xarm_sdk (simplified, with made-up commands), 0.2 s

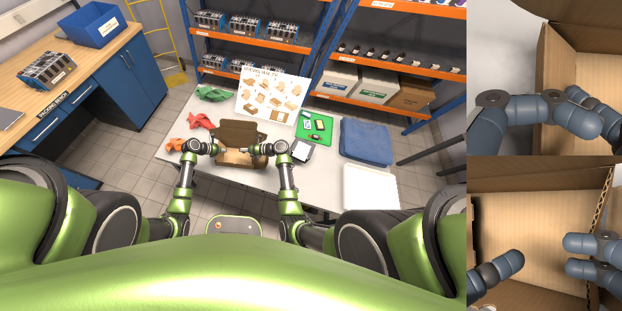R 520 -49 67, 29 38 -88, 7 -92 -38, 30, tips 0 -24 130, 12 22 131, -12 23 130. L 535 124 55, 46 -13 -88, -10 -99 9, 5, tips 0 26 145, 12 22 97, -12 -13 146. Base. Camera 93 5 872, 45 3 -89, 6 -100 0
right.set_servo_cartesian([519.6, -49.1, 66.7, -156.7, -17.4, -3.0])
right.set_gripper_position(202)
right.move_thumb(0.0, -24.2, 129.7)
right.move_index(11.5, 22.4, 130.6)
right.move_middle(-11.5, 23.4, 130.1)
left.set_servo_cartesian([535.2, 124.3, 54.8, 174.2, -28.2, -3.1])
left.set_gripper_position(32)
left.move_thumb(0.0, 25.9, 144.9)
left.move_index(11.5, 21.5, 96.6)
left.move_middle(-11.5, -13.3, 146.4)
base.move(0.0, 0.0, 0.0)

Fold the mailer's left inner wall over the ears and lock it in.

right.set_servo_cartesian([519.5, -48.9, 60.6, -155.9, -16.9, -3.1])
right.set_gripper_position(237)
right.move_thumb(0.0, -24.4, 128.9)
right.move_index(11.5, 30.2, 134.7)
right.move_middle(-11.5, 25.7, 131.0)
left.set_servo_cartesian([537.1, 123.1, 49.2, 182.2, -28.3, -3.4])
left.set_gripper_position(8)
left.move_thumb(0.0, 24.7, 144.7)
left.move_index(11.5, 22.5, 99.6)
left.move_middle(-11.5, -8.3, 147.4)
base.move(0.0, 0.1, 0.0)
